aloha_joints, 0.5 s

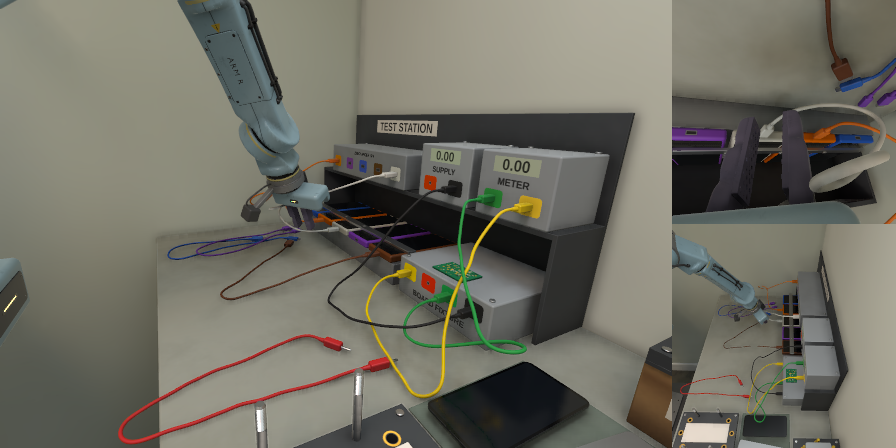R joints -4 47 20 102 -45 13 20, 624 206 78, 35 23 -91, -54 84 0, 20. Torso joints 575. Base. Camera 380 -433 275, 44 85 -28, 89 -45 2
[-0.070, 0.823, 0.357, 1.784, -0.794, 0.223, 0.343, 0.27, 0.575, 0.000, 0.000, 0.000]

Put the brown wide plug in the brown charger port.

[-0.029, 0.926, 0.557, 1.733, -0.923, 0.309, 0.141, 0.27, 0.574, 0.000, 0.000, 0.000]
